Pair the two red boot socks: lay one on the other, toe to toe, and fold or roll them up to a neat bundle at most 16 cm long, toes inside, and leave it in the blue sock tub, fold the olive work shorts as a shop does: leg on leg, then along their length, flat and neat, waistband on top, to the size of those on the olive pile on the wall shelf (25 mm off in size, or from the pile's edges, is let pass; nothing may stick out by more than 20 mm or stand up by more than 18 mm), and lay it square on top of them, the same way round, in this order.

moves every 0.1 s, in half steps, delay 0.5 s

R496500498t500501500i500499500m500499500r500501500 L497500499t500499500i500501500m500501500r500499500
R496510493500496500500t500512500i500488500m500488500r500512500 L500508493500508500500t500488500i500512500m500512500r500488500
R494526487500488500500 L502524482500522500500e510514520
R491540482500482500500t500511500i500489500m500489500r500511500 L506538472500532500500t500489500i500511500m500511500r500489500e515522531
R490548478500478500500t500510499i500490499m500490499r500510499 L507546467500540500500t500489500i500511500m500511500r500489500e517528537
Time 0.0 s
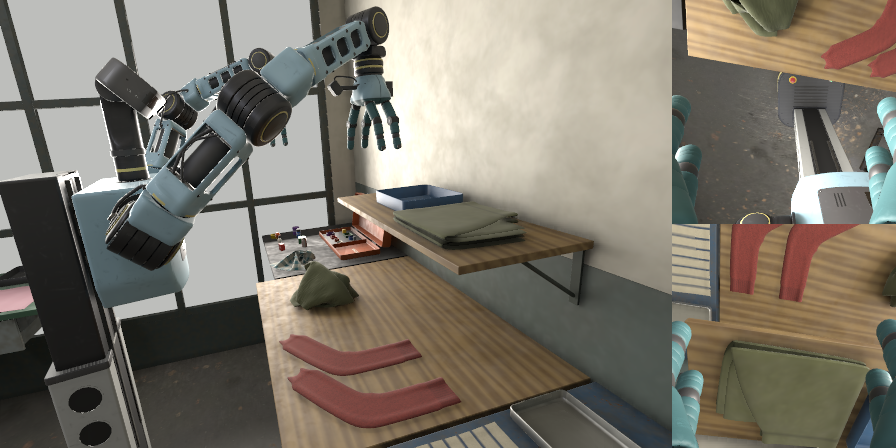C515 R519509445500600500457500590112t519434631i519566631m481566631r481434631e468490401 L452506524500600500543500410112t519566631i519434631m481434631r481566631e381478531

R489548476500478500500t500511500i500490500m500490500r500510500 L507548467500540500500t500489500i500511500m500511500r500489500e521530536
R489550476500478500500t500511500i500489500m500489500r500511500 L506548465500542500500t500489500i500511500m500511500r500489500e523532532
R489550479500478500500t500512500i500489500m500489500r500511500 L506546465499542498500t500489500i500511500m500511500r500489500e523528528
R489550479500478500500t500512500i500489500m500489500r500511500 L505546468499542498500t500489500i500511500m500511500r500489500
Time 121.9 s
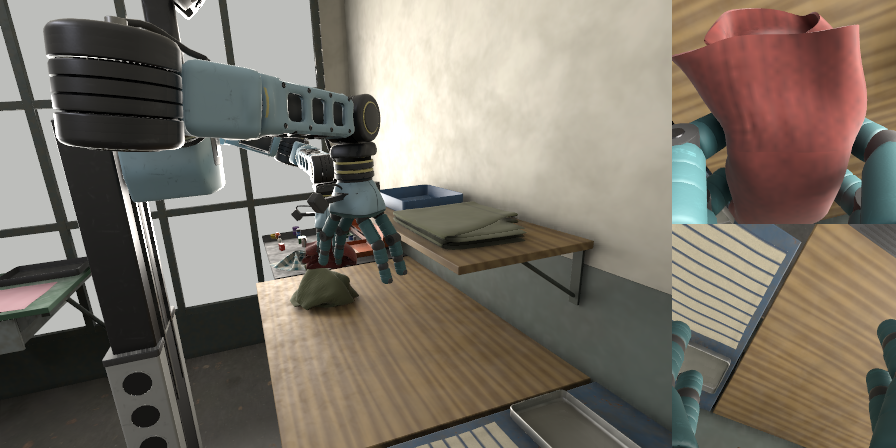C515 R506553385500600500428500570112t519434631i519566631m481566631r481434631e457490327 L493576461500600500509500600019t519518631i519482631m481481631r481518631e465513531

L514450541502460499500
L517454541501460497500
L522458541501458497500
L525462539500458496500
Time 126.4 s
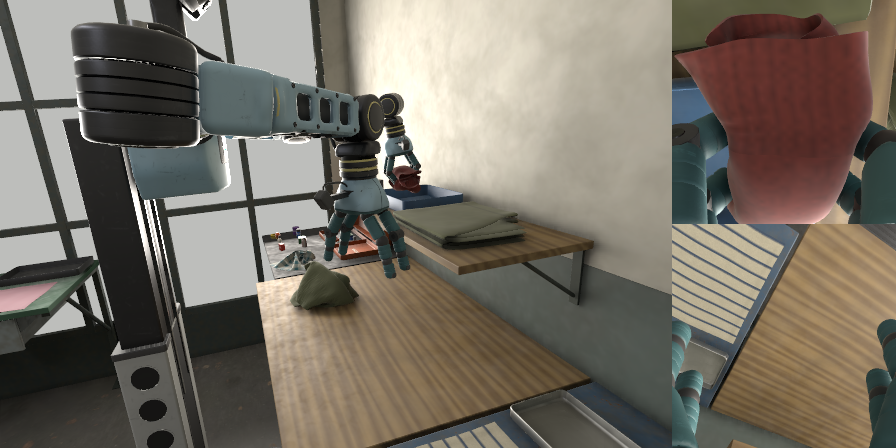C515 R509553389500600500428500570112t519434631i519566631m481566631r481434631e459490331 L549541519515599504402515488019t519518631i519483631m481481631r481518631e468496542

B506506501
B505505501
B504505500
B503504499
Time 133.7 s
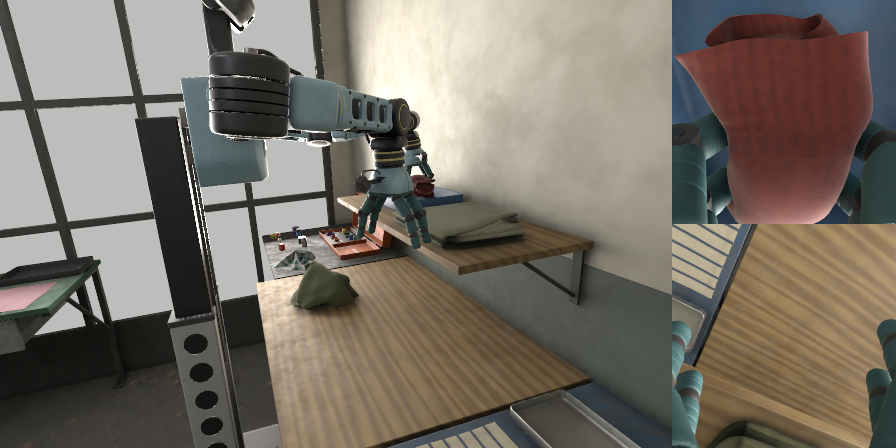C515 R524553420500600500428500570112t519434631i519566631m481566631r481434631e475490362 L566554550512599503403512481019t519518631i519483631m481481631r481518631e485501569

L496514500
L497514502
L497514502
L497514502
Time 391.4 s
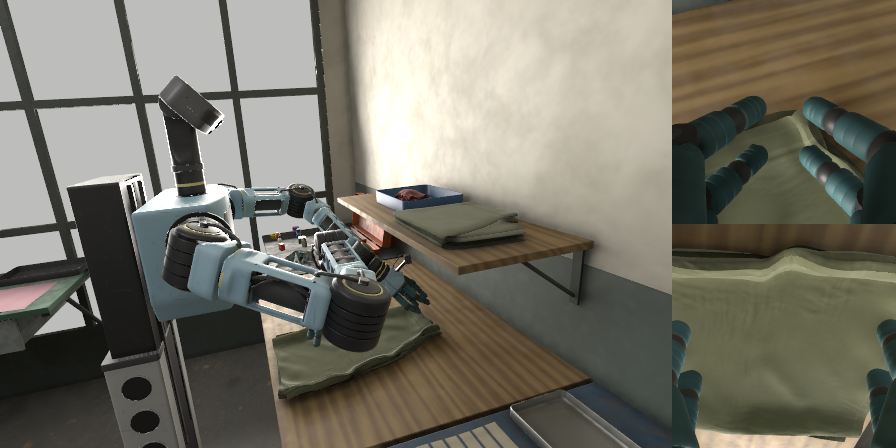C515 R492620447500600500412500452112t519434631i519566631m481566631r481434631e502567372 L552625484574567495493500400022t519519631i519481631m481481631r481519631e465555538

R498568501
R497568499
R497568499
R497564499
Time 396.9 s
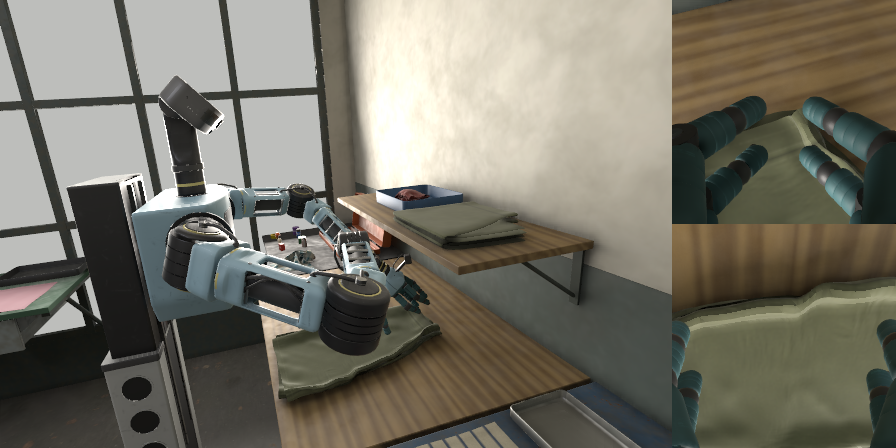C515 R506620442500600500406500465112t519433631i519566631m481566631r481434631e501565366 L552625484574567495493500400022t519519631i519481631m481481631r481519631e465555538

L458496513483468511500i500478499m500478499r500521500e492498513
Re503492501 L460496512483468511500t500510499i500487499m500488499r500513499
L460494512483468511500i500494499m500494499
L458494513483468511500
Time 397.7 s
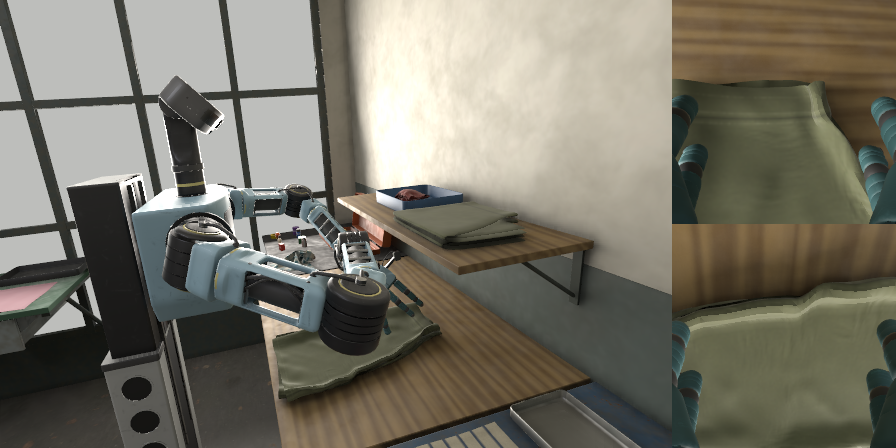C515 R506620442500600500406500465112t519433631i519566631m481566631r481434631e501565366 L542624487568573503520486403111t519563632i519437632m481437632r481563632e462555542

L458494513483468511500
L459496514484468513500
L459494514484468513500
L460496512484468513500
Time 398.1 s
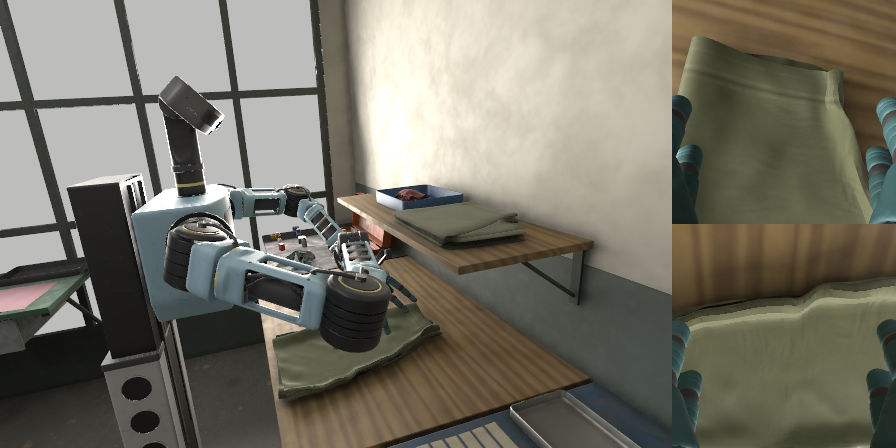C515 R506620442500600500406500465112t519433631i519566631m481566631r481434631e502564366 L535623489563577508538479410112t519566631i519434631m481434631r481566631e461555545

L460494512485468510500
L460494509486468511500
L460492509487468513500
L460490509488468515500
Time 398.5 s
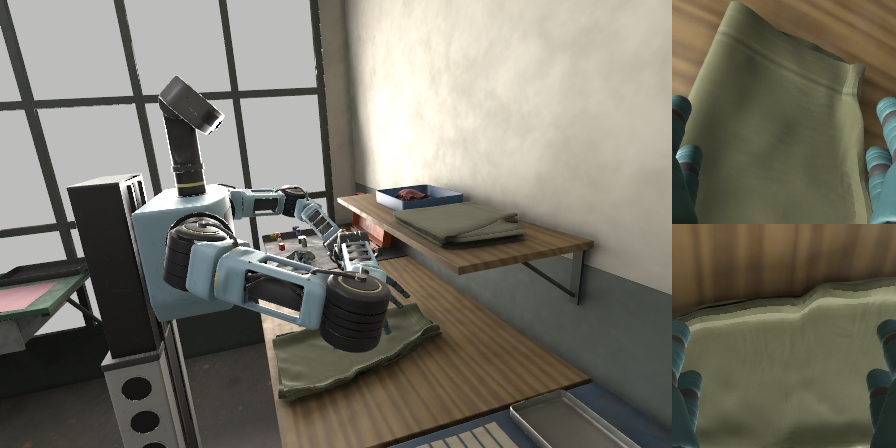C515 R506620442500600500406500465112t519433631i519566631m481566631r481434631e502564366 L529623491556582511555474421112t519566631i519434631m481434631r481567631e458556547

L461490506488468515500
L461490506487468513500e494494506
L461490506487468513500
L461490506487466513500
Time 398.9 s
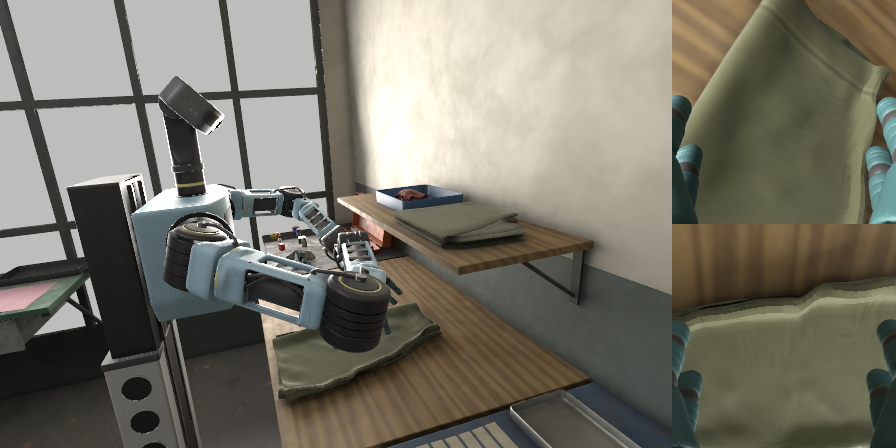C515 R506620442500600500406500465112t519433631i519566631m481566631r481434631e502564366 L522622493548586513570471435112t519566631i519434631m481434631r481567631e456557549

L461490506488466515500
L461490506488468515500
L461490506488468515500
L461490506486468516500
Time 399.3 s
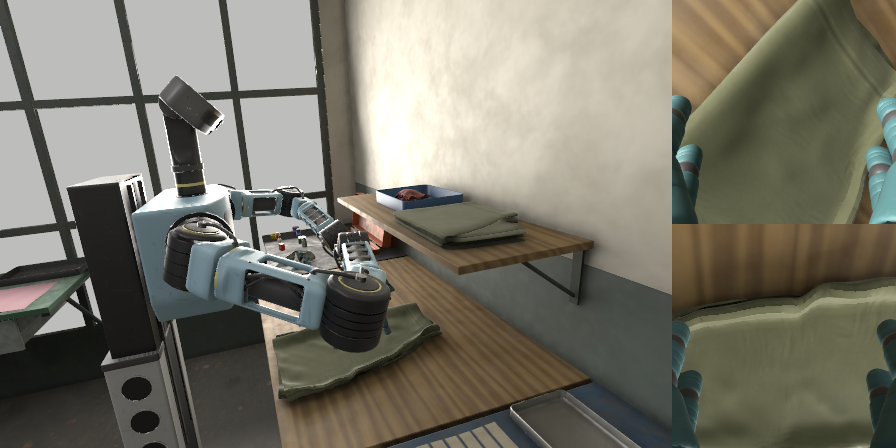C515 R506620442500600500406500465112t519433631i519566631m481566631r481434631e502564366 L516621495539591515583473451112t519566631i519434631m481434631r481567631e455557551

L461492506486468516500
L461490506487468513500
L459490507487468513500
L459490507488468515500
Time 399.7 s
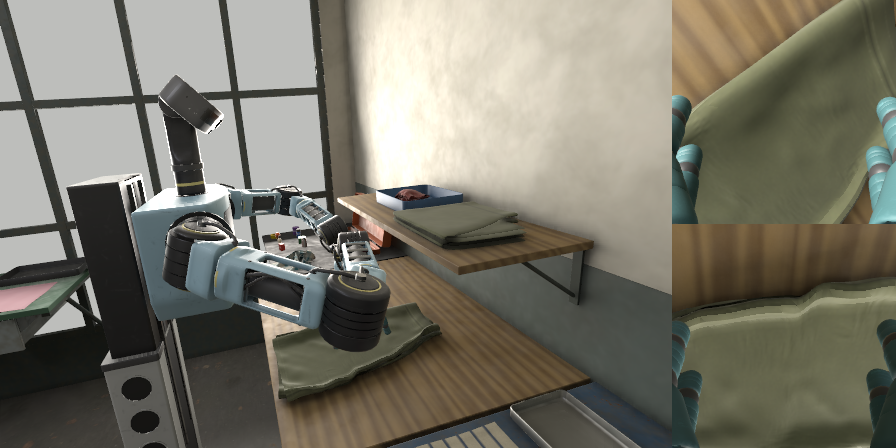C515 R506620442500600500406500465112t519433631i519566631m481566631r481434631e502563366 L509620496529595514592476469112t519566631i519434631m481434631r481567631e454556552

L460492509488468515500
L461492506488468515500
L461490506488468515500
L461490506488468515500
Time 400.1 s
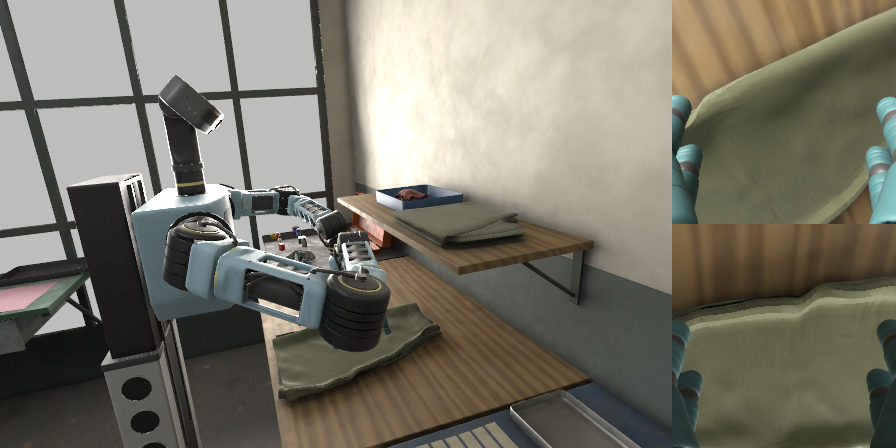C515 R506620442500600500406500465112t519433631i519566631m481566631r481434631e502563366 L503618497519598511598483488112t519566631i519434631m481434631r481567631e451557554

L464490507487468513500
L472494504
L485496503494488506500
hold
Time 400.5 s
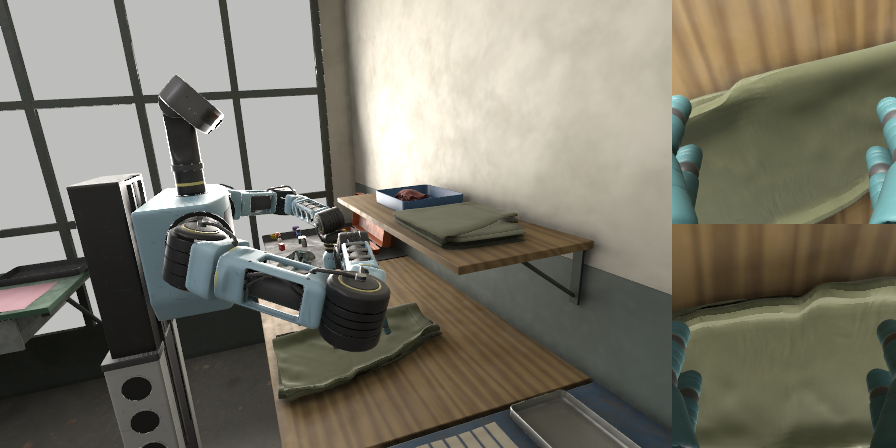C515 R506620442500600500406500465112t519433631i519566631m481566631r481434631e502563366 L496617498509599507599490508112t519566631i519434631m481434631r481567631e448557557

hold
hold
L497500499
hold
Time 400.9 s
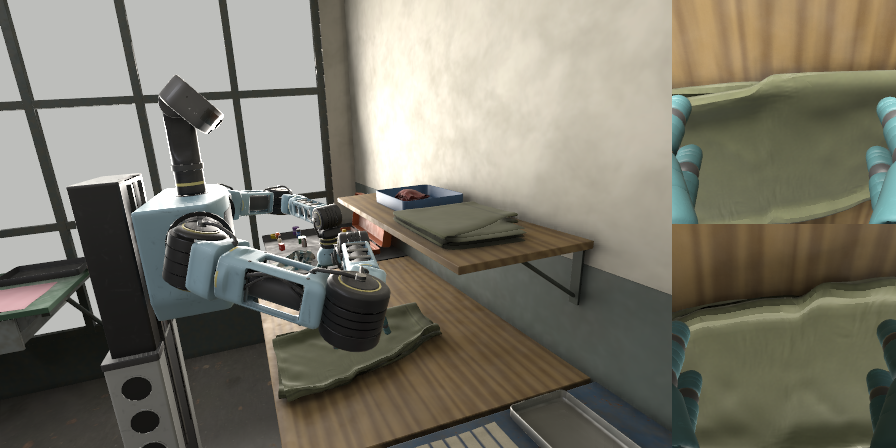C515 R506620442500600500406500465112t519433631i519566631m481566631r481434631e502563366 L490615499502600501597498525112t519566631i519434631m481434631r481567631e444557559

hold
hold
R496508505500502500500t500506500i500494500m500494500r500506500 L498510494t500494500i500506500m500506500r500494500
R495516510500504500500t500513500i500488500m500488500r500512500 L501520490t500488500i500512500m500512500r500488500
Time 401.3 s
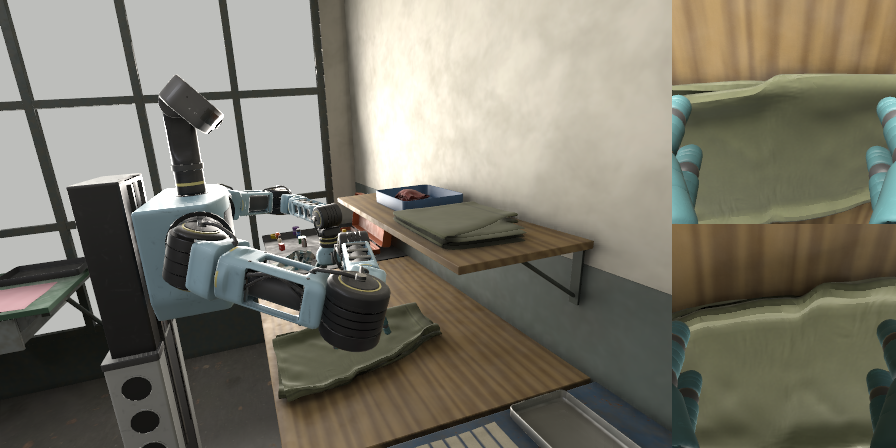C515 R506620442500600499406500465112t519433631i519566631m481566631r481434631e502563366 L490615499500600500596500527112t519566631i519434631m481434631r481567631e444558560

R492522517500506500500i500488500r500512500 L503528486
R493524519501506497500t500510500i500489500m500489500r500511500 L503530486t500489499i500511499m500511499r500489499
R493524519501506497500t500511500i500489500m500489500r500511500 L502530484t500489500i500510500m500510500r500489500
R492524517502506499500t500511500i500489500m500489500r500511500 L502532484t500489500i500511500m500511500r500489500
R492524517t500510500i500489500m500489500r500511500 L502532484t500488500i500512500m500512500r500488500
R492524517500504500500t500509500i500490500m500490500r500510500 L502532484t500496500i500510500m500510500r500489500
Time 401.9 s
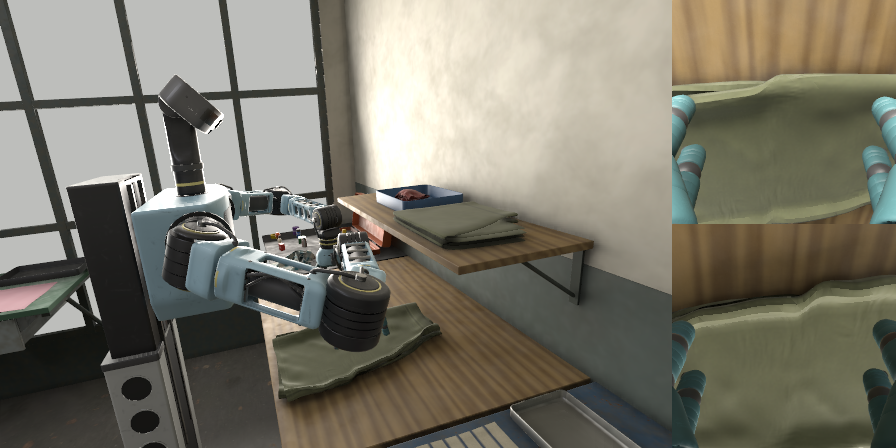C515 R505621443500600499406500465106t519439632i519561631m481562632r481438631e502564367 L490617498500600500596500527105t519560632i519439632m481439632r481562632e444558559

R493524519500504500500t500505500i500492500m500492500r500508500 L502532484t500495500i500504500m500504500r500496500
R493522519500506500500i500497500m500497500r500503500 L502532484t500499500i500500499m500500499
R493522519502506499500t500505499i500492499m500493499r500508499 L502530484t500493499i500508499m500508499r500492499
R494524516502506499500t500514498i500480497m500480497r500520497 L502530484t500498500i500503500m500502500r500498500
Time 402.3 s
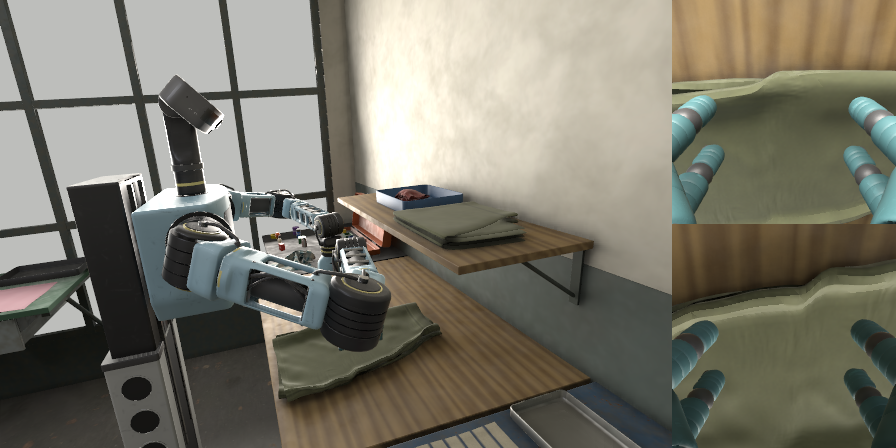C515 R505626446501600500405500469079t519453632i519548632m481549632r481452631e502566370 L491622496500600500596500527079t519546631i519452631m481452631r481549631e446561557

R493526512t500504499i500494499m500494499r500506499 L502530484t500493499i500511499m500511499r500489499
R495528508t500496500i500505500m500504500r500495500 L501532487t500502500i500499500m500499500r500501500e510510489
R496530505t500492501r500489501 L501532490e508510490
R498530504 L500534493e506510491
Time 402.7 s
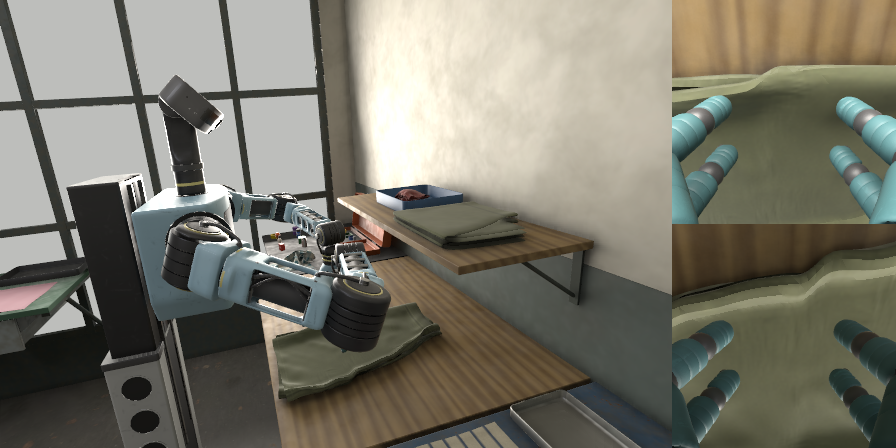C515 R504630449500600500404500471061t519461632i519539632m481539632r481461631e502569373 L491627494500600500596500527064t519540631i519459631m481460631r481541631e448563555

R497530502 L500534496
R497530502 L500534496
R497530502 L500534496
R498528501 L500532493
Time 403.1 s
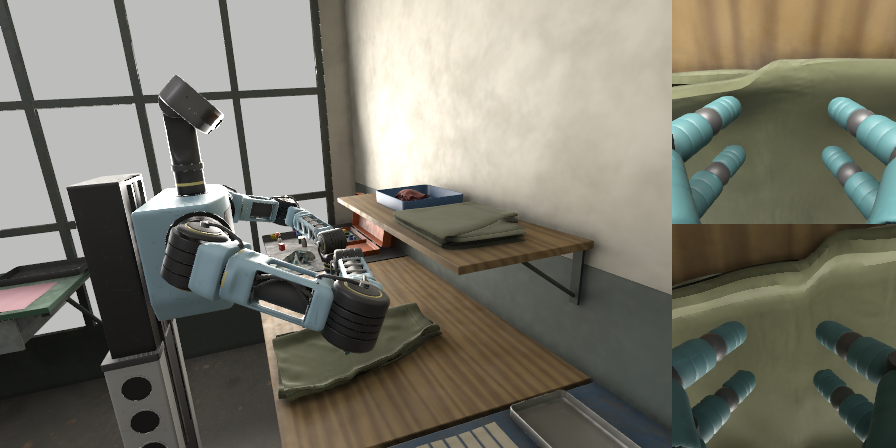C515 R503634451500600500404500474046t519467630i519529630m481530630r481470630e502571375 L492633491500600500596500527052t519535631i519466631m481466631r481534631e449566553

R498520501 L500524496
hold
hold
hold
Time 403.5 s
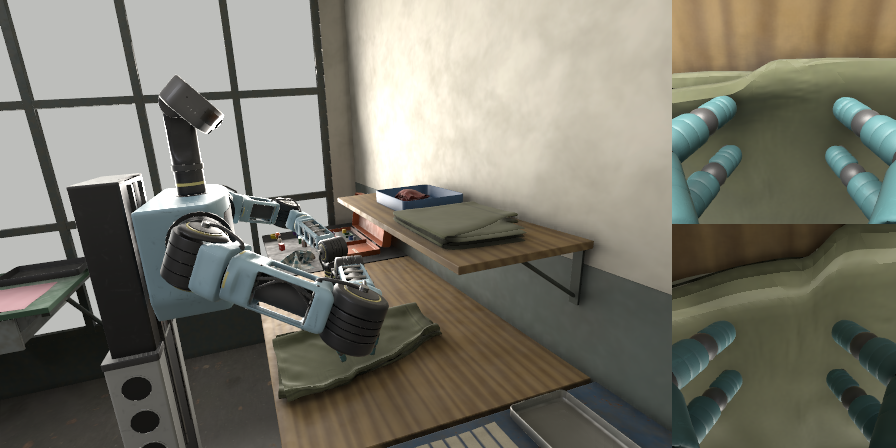C515 R503639452500600500404500474059t519462631i519538631m481538631r481462631e501573376 L492638490500600500596500527059t519538631i519463631m481463631r481537631e450568552

hold
R499502498 L499502498
hold
R499504498 L499504498t500500501i500499501
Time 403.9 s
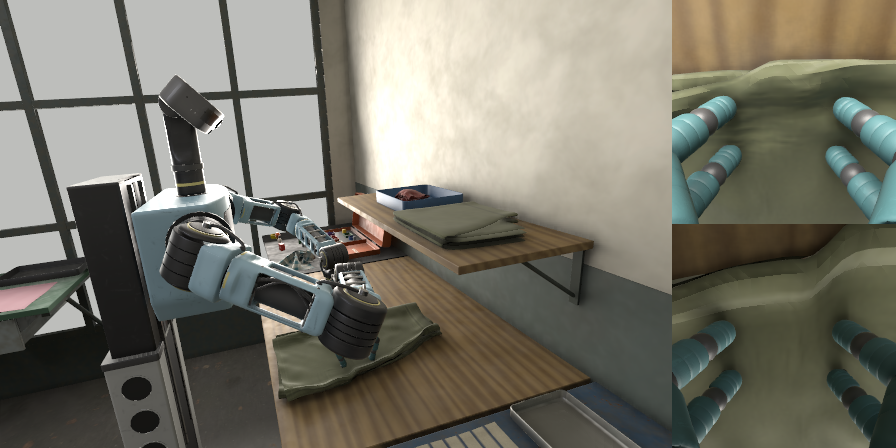C515 R502643452500600500404500474059t519462631i519538631m481538631r481462631e501575377 L492643490500600500596500527059t519538631i519463631m481463631r481538631e450570551

R498504501 L497506499
hold
Li500498500
R499504498
hold
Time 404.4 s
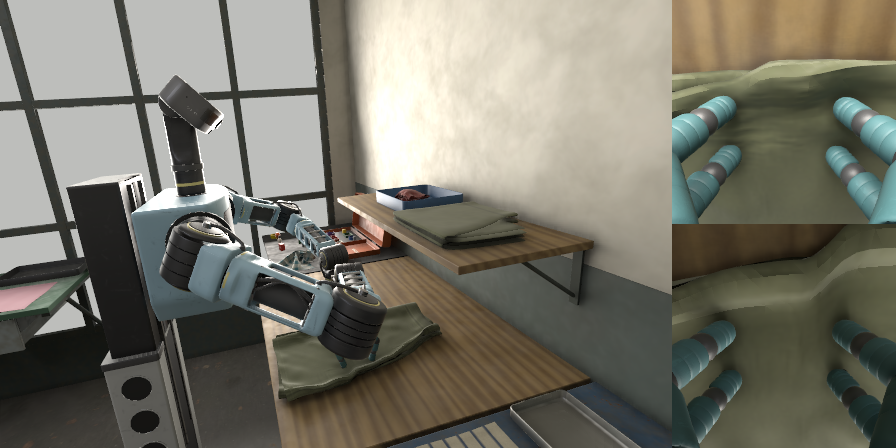C515 R502643452500600500404501474060t519462631i519538631m481538631r481462631e501575377 L492643490500600500596500527059t519538631i519463631m481463631r481538631e450570551

hold
Lt500499500m500499501
hold
Li500497500r500501500
Lt500499499m500498500
Ri500500501
hold
Lr500501501
Rt500505500i500495500m500495500r500505500 Lt500495500i500504500m500505500r500495500
L500504500i500505500
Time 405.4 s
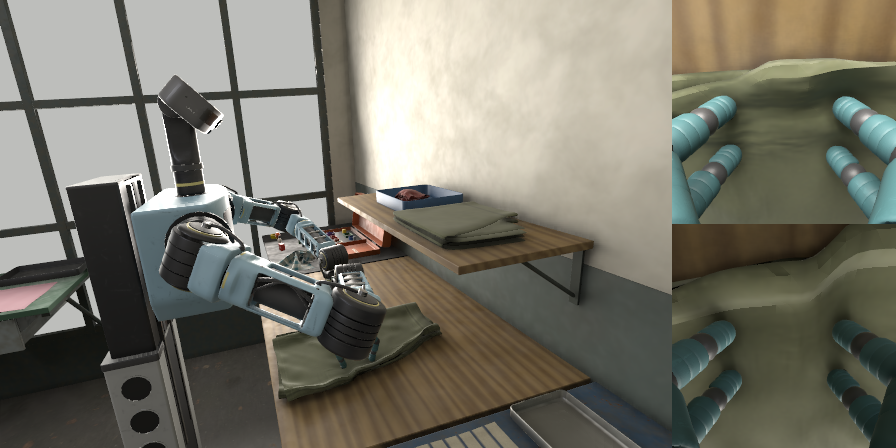C515 R502644452500600500404501474060t519462631i519538631m481538631r481462631e501575377 L492644490500600500596500527059t519538631i519462631m481462631r481538631e450570551

hold
Rt500505500i500495500m500495500r500505500 L500504500t500495500i500505500m500505500r500495500
R500504500t500505500i500495500m500495500r500505500 Lt500495500i500505500m500505500r500495500
Rt500505500i500495500m500495500r500505500 Li500501500m500505500r500495500
Rt500505500i500495500m500495500r500505500 L498506501t500495500i500499500m500505500r500495500
Rt500505500i500495500m500495500r500505500 Lm500505500r500495500
Rt500505500i500495500m500495500r500505500 L498504501t500495500m500505500r500495500
Rt500506500i500495500m500499500r500505500 Lm500505500r500499500
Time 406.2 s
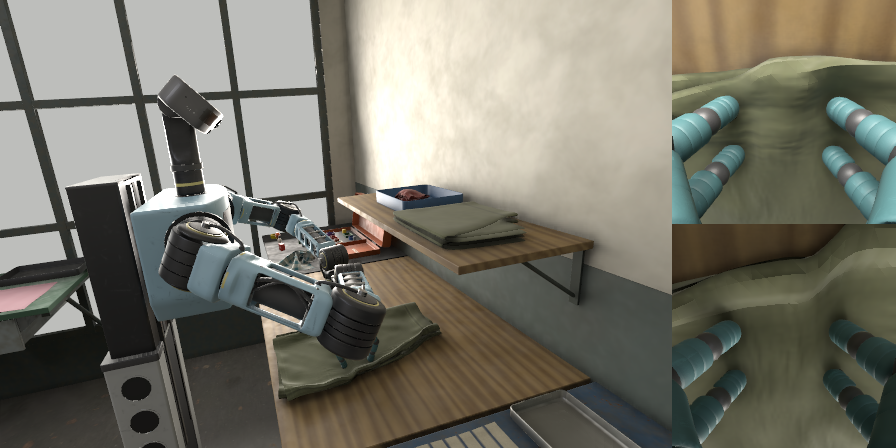C515 R502644452500600500404500474053t519466631i519536631m481535631r481466631e501575377 L492644490500600500596500527053t519534631i519465631m481465631r481535631e450570551

Rt500506500i500495500m500501500r500505500 Lt500495500m500505500r500501500
Rt500506500i500494500r500505500 Lt500495500m500505500
Rt500506500r500505500 Lm500505500
Rt500506500r500505500 Lt500495500m500506500
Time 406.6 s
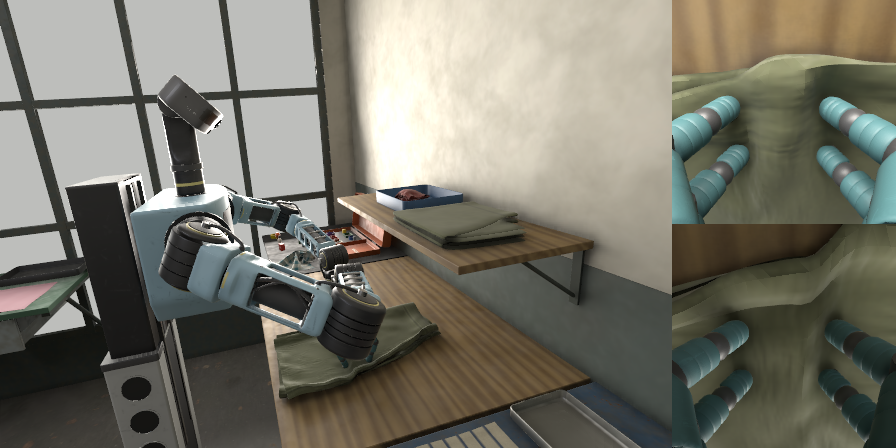C515 R502643452500600500404500474046t519471631i519533631m481531631r481470631e501575377 L492644490500600500596500527048t519529631i519465631m481468631r481531631e450570551

Rt500507499i500494499r500505500 Lt500495500
R499504498t500507499r500505500 Lt500495500m500506499
Rt500507499r500505500 Lt500495500m500506499
Ri500495500r500505500 Lt500494499
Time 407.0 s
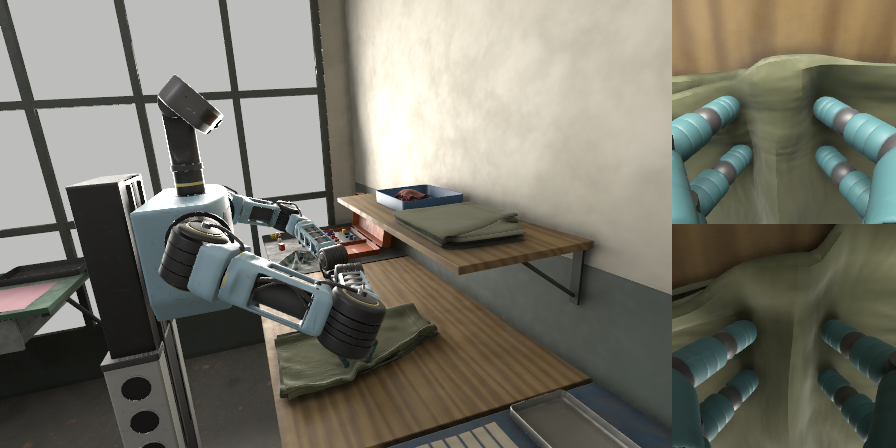C515 R503643452501600500404501474038t519476632i519531632m481531631r481475631e501575377 L492644490500600500596500526044t519525631i519465631m481470631r481530631e450570551

Rt500505500i500495500r500505500 Lt500494500
Rt500505500r500505500 Lt500494500m500505500
R497504499t500505500i500495500r500506500 Lt500495500m500505500
Rt500506500i500494500r500506500 Lt500498499i500502500m500502500r500498500
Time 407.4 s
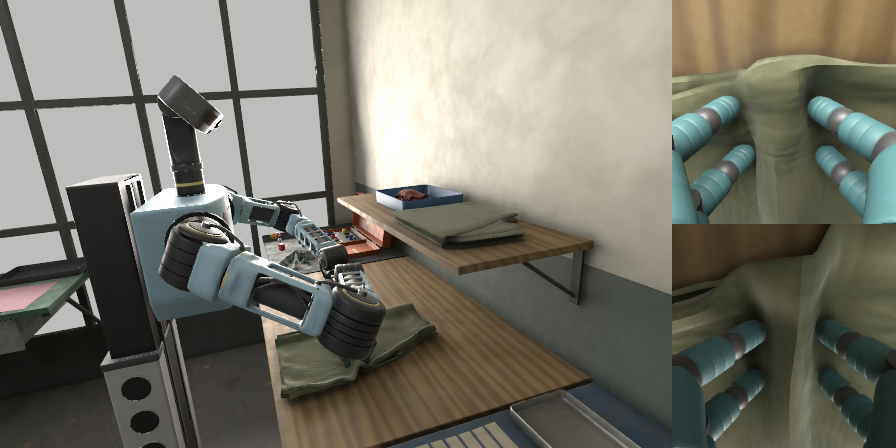C515 R503643452501600500404501474030t519482631i519528631m481531631r481479631e501575377 L492644490500600500596500526041t519522631i519465631m481472632r481530631e450570551

Rt500506500r500506500 Lt500490496i500516498m500514496r500485497
Rt500506499i500494499r500506499 Lt500482492i500529493m500527489r500472491
Rt500506499i500493499r500506499 Lt500477489i500536488m500534484r500467486
R499504498t500506499r500506499 Lt500481491i500529488m500528486r500473488
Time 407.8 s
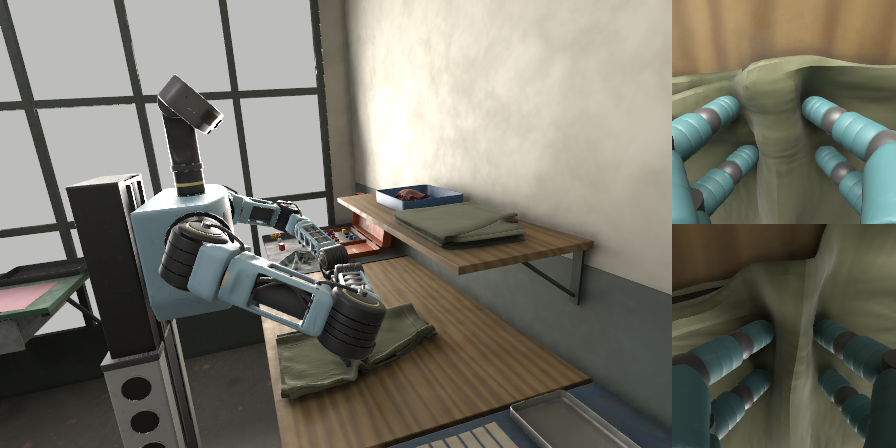C515 R503643452501600500404501474023t519487631i519526631m481531631r481483631e501575377 L492643490500600500596500526037t519518632i519465631m481475631r481530631e450570551

Rt500505500r500505500 Li500522491r500478490
Rt500505500i500499500r500505500 L498504501t500485494i500521491
Rt500502499r500505500 Lt500485493m500521489r500478489
Rt500501499r500505500 Li500522490r500477489
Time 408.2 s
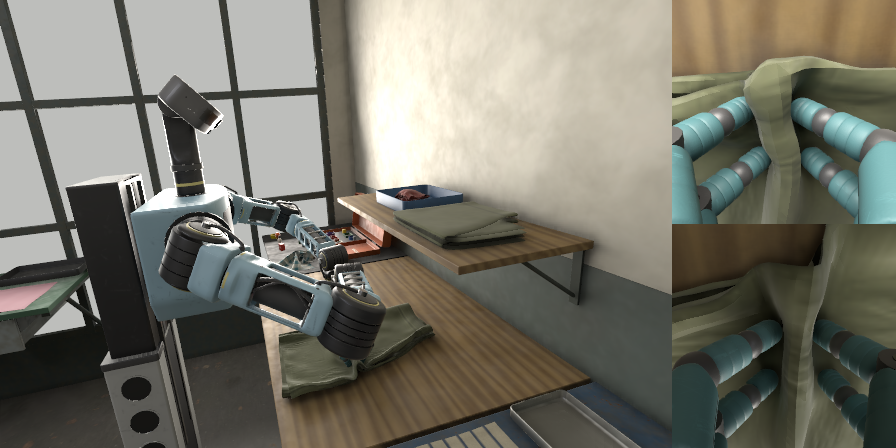C515 R502643453501600500404501474016t519492631i519524632m481531631r481489631e501575377 L492644490500600500596500526012t519508628i519480629m481488628r481515628e450570551

Rr500506500 Lt500484492i500523489m500522489r500477488
Rt500505498i500492498m500494499r500506497
Rt500513494i500479493m500481496r500517490 L498504501
Rt500520488i500468485m500469489r500527480 Lr500476488
R499504498t500521487i500466483m500468487r500528479 Lt500484491r500476487
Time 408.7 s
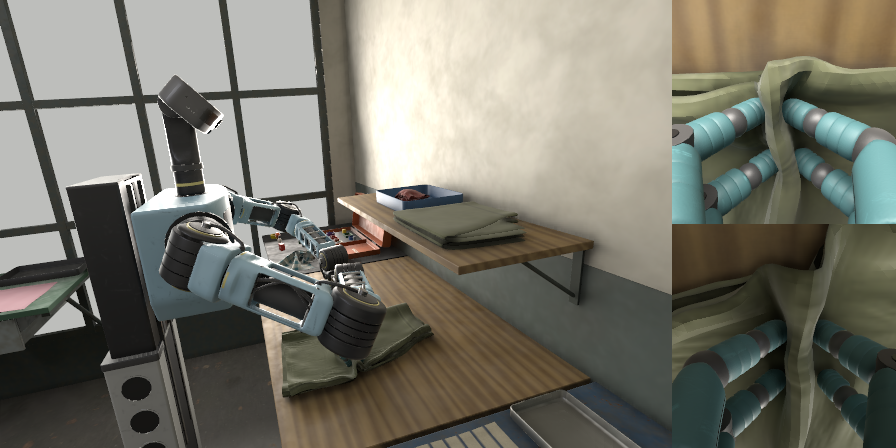C515 R503643453501600500403501474012t519495632i519524632m481531631r481494631e501575377 L492644490500600500596500526005t518505628i519484628m481492626r481513628e450570551

Rm500472488r500524482 Lm500523488
Li500524489
hold
Lm500523487
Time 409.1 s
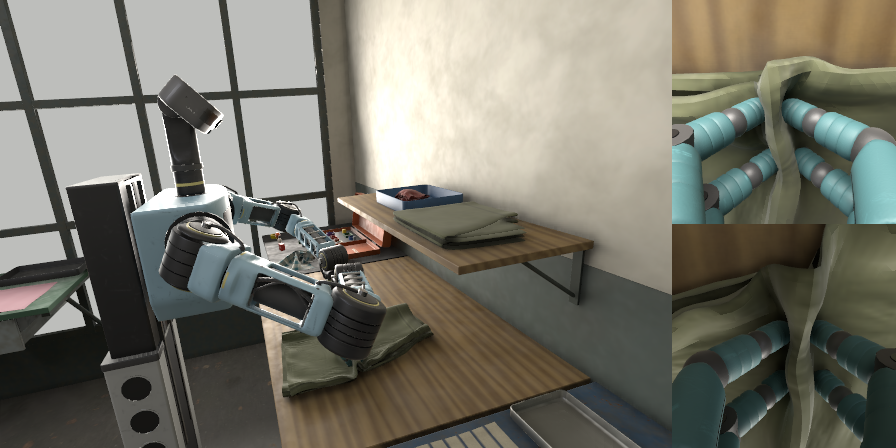C515 R502643453500600500403500474005t519499630i519520631m481524630r481501629e501575377 L492644489500600500596500526005t518505628i519483628m481492627r481513628e450570551

L498504501
R499506498 Lt500483491i500524488
hold
R499504498
Lr500475487
hold
hold
Lr500475486
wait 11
L498504501
hold
hold
hold
hold
hold
R501496497 L498494501
R501488497 L498486501
R501478497 L498478501
R499474498 L498474501
R499470498 L498470501
R499470498 L498470501
R499470498 L498470501
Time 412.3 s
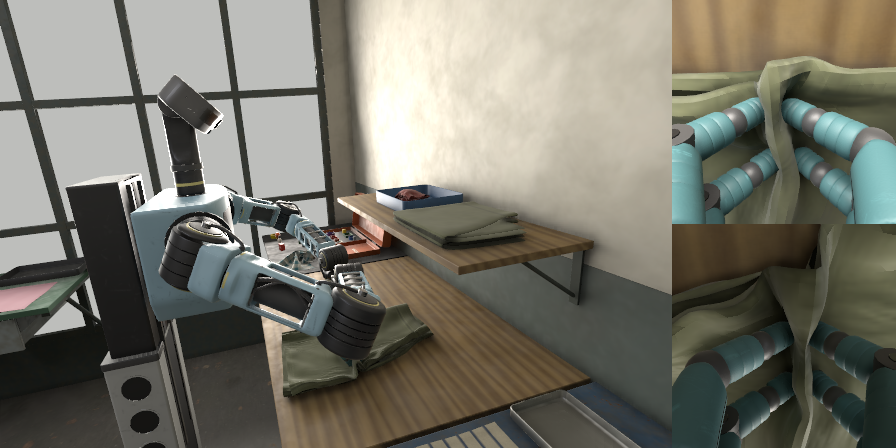C515 R502643453500600500403500474003t518500629i519519630m481522629r481503627e501575377 L492644489500600500596500526005t518505628i519483629m481492627r481513629e450570551

R499470498 L498470501
R499470498 L499470503
R499470498 L499470503
R499472498 L498472501
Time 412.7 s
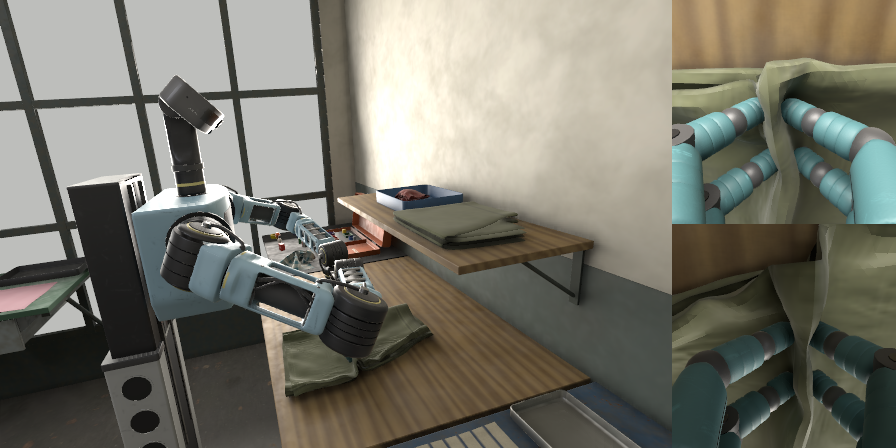C515 R503640453501600500403501474003t518500629i519519630m481522629r481503627e501573377 L492640489500600500596500526005t518504628i519483629m481492627r481513629e450569551

R499472498 L498472501
R499472498 L498470501
R499470498498498501500 L499470503
R499470498 L499470503
